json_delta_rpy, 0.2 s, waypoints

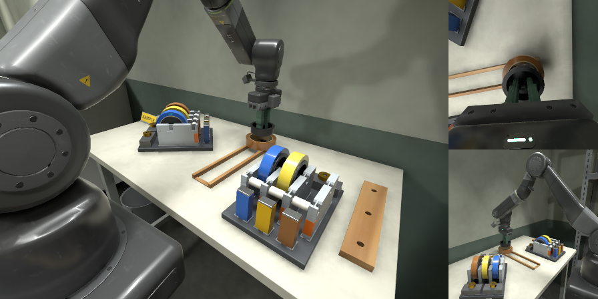R 637 -48 74, 0 0 -100, 96 -27 0, 16. Base. Camera 21 -290 331, 75 47 -46, 54 -84 1

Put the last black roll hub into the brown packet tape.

{"arm": {"position": {"x": 0.2, "y": 0.5, "z": -34.4}, "grip": 0.00}, "base": {"forward": -0.3, "left": 0.3, "turn_left": 0.0}}
